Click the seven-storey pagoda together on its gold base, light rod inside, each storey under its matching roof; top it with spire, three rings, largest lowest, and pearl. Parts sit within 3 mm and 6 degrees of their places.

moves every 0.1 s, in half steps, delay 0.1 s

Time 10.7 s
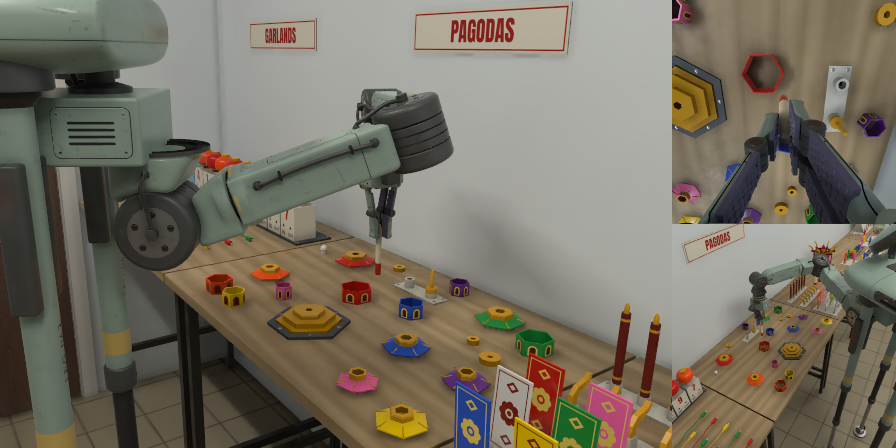C516 R517588556501600501583499556009e524527468

R414508427e503512445
R415508429
R415510429
R419510433
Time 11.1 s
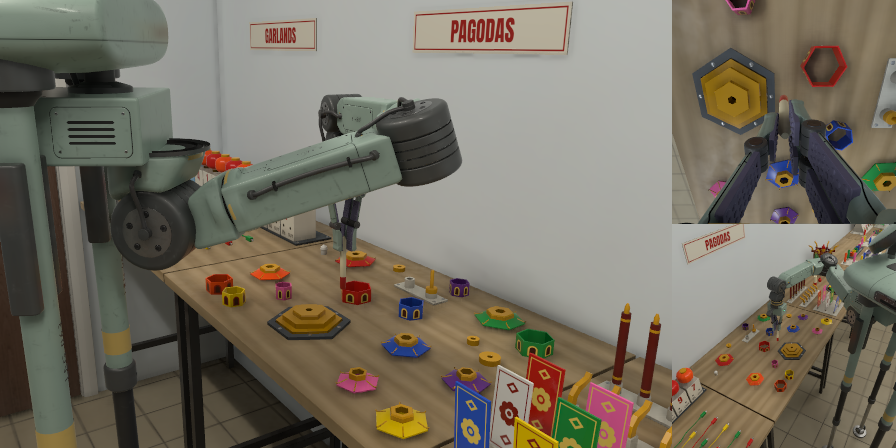C516 R499589540501600501583499556009e524528455

R427508440
R446506455
R468502471
R485502488
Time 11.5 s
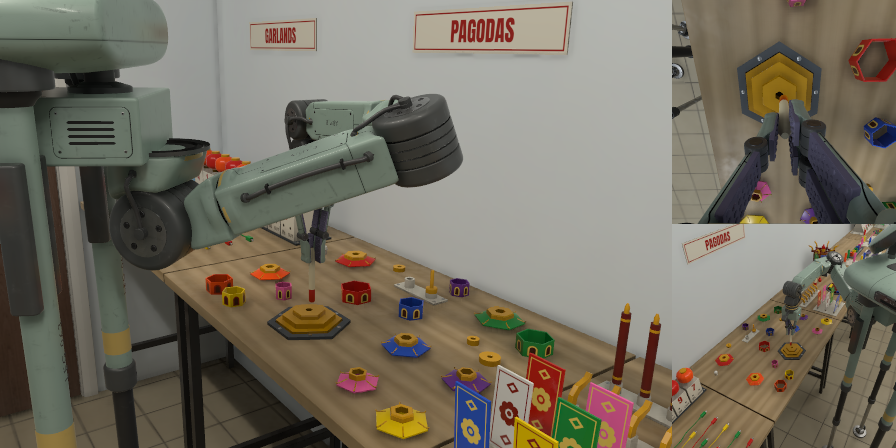C516 R485591529501600500583499556009e523527447

hold
hold
hold
R504506503
